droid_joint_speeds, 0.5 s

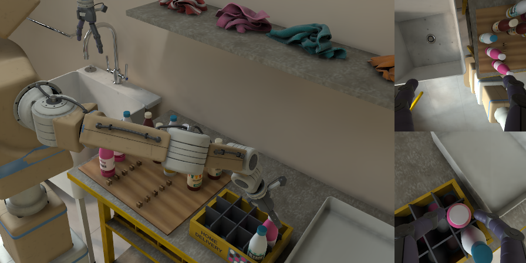R joints 90 62 -125 67 -32 -6 -142, 493 -621 191, 46 -24 -86, -47 -89 0, 43, tips 0 -31 146, 0 29 146. L joints 133 18 -132 74 -77 46 -134, 454 279 454, 0 0 -100, 0 -100 0, 126, tips 0 75 146, 0 -74 147. Torso joints 677. Base. Camera -275 -959 1051, 61 54 -58, 70 -71 7

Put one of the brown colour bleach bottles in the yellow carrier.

[0.10, 0.05, 0.01, 0.09, -0.09, -0.04, -0.01, 0.68, 0.000, 0.000, 0.000, 0.000, 0.000, 0.000, 0.00, 0.00, 0.00, 0.00, 0.00, 0.00, 0.00, 0.00, 0.000, 0.000, 0.000, 0.000, 0.000, 0.000, 0.000, 0.000, 0.000, 0.000]
